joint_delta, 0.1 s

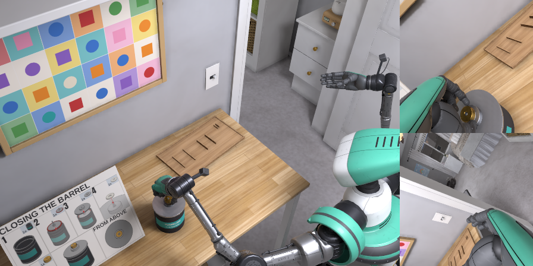R joints 50 51 32 129 -98 92 -63, 449 -291 315, 50 86 -1, 79 -47 -39, 96, tips 15 -12 123, 21 106 124, 4 106 125, -13 107 122, -28 104 102. L joints 96 68 -42 76 80 -89 -6, 584 475 147, 1 -1 -100, -99 16 -1, 17, tips 13 -24 124, 16 -68 124, 7 -45 69, -10 -41 62, -21 -41 56. Torso joints 145. Base. Camera -101 1040 1394, 48 -50 -72, -71 -70 1

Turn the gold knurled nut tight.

L500500500500500500500483t502486498i501514498m500500499r500500500l500500500 B500500500
